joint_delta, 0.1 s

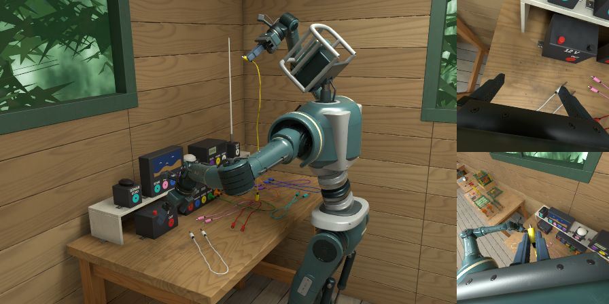R joints 129 23 -55 96 104 -86 40, 324 31 1496, 48 64 -60, 80 -60 0, 12. L joints 8 84 -24 119 59 -54 39, 439 397 964, 50 -1 -87, 0 -100 1, 110. Torso joints 466. Base. Camera -493 1423 1559, 53 -80 -26, -84 -55 -3

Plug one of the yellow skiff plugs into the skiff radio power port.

R500500500500500500500488 B500500500
